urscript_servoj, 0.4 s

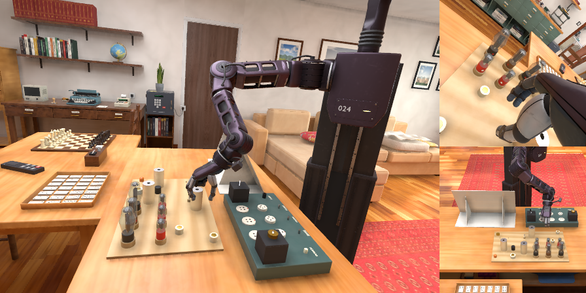R joints 86 59 -129 106 37 -72 134, 450 -363 908, 0 1 -100, 48 -88 -1, 38, tips 12 14 105, 20 64 105, 5 65 105, -8 34 56, -18 33 50. Torso joints 783. Base. Camera 1006 -31 1259, -85 -44 -28, -48 87 8
servoj([1.4997, 1.0319, -2.2564, 1.8558, 0.6528, -1.2540, 2.3332])
rq_move(135)
set_thumb([0.012, 0.014, 0.105])
set_index([0.020, 0.064, 0.105])
set_middle([0.005, 0.065, 0.105])
set_ring([-0.008, 0.034, 0.056])
set_little([-0.018, 0.033, 0.050])
set_torso([0.783])
set_base([0.000, 0.000, 0.0000])

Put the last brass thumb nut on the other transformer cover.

servoj([1.4868, 1.2297, -2.2511, 1.8463, 0.7042, -1.2865, 2.4114])
rq_move(134)
set_middle([0.006, 0.065, 0.105])
